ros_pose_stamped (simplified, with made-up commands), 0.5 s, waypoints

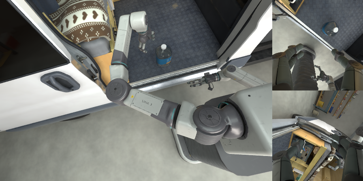R 343 94 888, 7 99 -14, -48 15 86, 76, tips 0 -47 146, 12 46 146, -12 46 147. L 596 321 1106, 13 -16 -98, 58 -78 21, 76, tips 0 47 146, 12 -46 146, -12 -46 147. Camera -10 424 1854, 39 6 -92, -22 -96 -15
right_pose: {position: {x: 0.3432, y: 0.0943, z: 0.8883}, orientation: {x: -0.166, y: 0.736, z: 0.629, w: 0.187}}
right_gripper: {position: 0.0763}
right_thumb: {thumb_x: 0.0000, thumb_y: -0.0474, thumb_z: 0.1456}
right_index: {index_x: 0.0115, index_y: 0.0462, index_z: 0.1464}
right_middle: {middle_x: -0.0115, middle_y: 0.0458, middle_z: 0.1465}
left_pose: {position: {x: 0.5961, y: 0.3206, z: 1.1056}, orientation: {x: 0.944, y: 0.313, z: 0.036, w: 0.099}}
left_gripper: {position: 0.0762}
left_thumb: {thumb_x: 0.0000, thumb_y: 0.0471, thumb_z: 0.1456}
left_index: {index_x: 0.0115, index_y: -0.0462, index_z: 0.1463}
left_middle: {middle_x: -0.0115, middle_y: -0.0460, middle_z: 0.1465}

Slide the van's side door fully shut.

right_pose: {position: {x: 0.3424, y: 0.0948, z: 0.8894}, orientation: {x: -0.166, y: 0.736, z: 0.629, w: 0.187}}
right_gripper: {position: 0.0764}
right_thumb: {thumb_x: 0.0000, thumb_y: -0.0473, thumb_z: 0.1450}
right_index: {index_x: 0.0115, index_y: 0.0465, index_z: 0.1460}
right_middle: {middle_x: -0.0115, middle_y: 0.0462, middle_z: 0.1465}
left_pose: {position: {x: 0.4986, y: 0.4773, z: 1.1213}, orientation: {x: 0.914, y: 0.266, z: 0.299, w: 0.075}}
left_gripper: {position: 0.0763}
left_thumb: {thumb_x: 0.0000, thumb_y: 0.0465, thumb_z: 0.1455}
left_index: {index_x: 0.0115, index_y: -0.0459, index_z: 0.1461}
left_middle: {middle_x: -0.0115, middle_y: -0.0461, middle_z: 0.1461}
